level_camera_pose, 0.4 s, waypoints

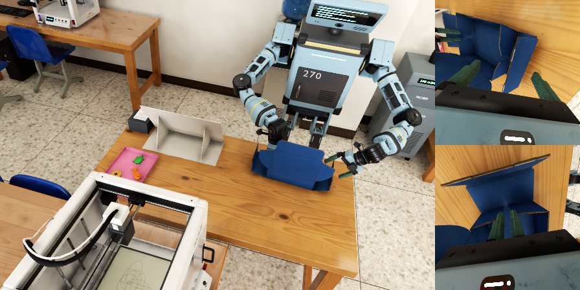R 339 1142 1123, 0 100 5, 31 -5 95, 15. L 641 1109 1026, -60 77 20, 74 63 -24, 110. Base. Camera 1219, 4 69 72, 100 -6 0
R585785531500600505531495595015 L660777507440577520574563476110 B500500500

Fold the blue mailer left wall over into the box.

R585788531501600505532495595017 L659785507440577519574563476110
